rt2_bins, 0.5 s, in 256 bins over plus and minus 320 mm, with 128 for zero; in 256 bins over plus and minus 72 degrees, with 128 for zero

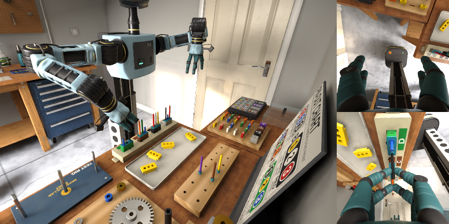R 333 -410 126, 9 56 -82, -98 18 2, 2, tips 19 -9 131, 19 9 131, -19 5 125, -19 -5 124. L 408 68 262, 0 0 -100, 0 -100 0, 112, tips 19 66 131, 19 -66 131, -19 -66 131, -19 66 131. Base. Camera 738 -850 482, -42 78 -46, 88 48 2

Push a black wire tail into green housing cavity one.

0 128 128 128 128 128 128 177 128 116 128 128 138 129 128 128 127 128 128 127 128 128 128 128 128 128 0 128 128 128 128 128 128 128 128 128 128 128 128 128 128 128
